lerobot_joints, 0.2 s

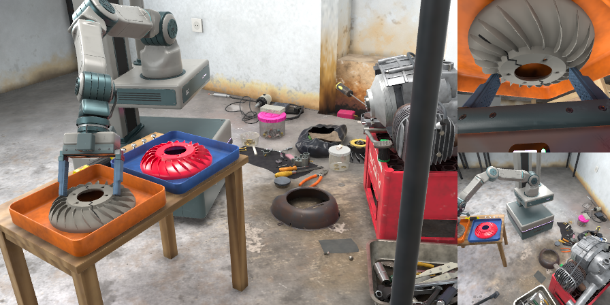R joints 97 71 43 55 116 -36 32, 208 -800 472, 10 -57 -81, 98 18 0, 106. Torso joints 107. Base. Camera 746 -1589 952, -25 87 -42, 97 25 -6
{"j1.pos": 97.1, "j2.pos": 70.7, "j3.pos": 43.4, "j4.pos": 54.5, "j5.pos": 116.3, "j6.pos": -36.1, "j7.pos": 31.9, "grip.pos": 96, "t1.pos": 106.5, "forward.pos": 0.0, "left.pos": 0.0, "turn_left.pos": 0.0}

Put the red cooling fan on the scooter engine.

{"j1.pos": 97.3, "j2.pos": 69.8, "j3.pos": 44.1, "j4.pos": 54.5, "j5.pos": 116.9, "j6.pos": -37.1, "j7.pos": 31.3, "grip.pos": 96, "t1.pos": 106.6, "forward.pos": 0.0, "left.pos": 0.0, "turn_left.pos": 0.0}
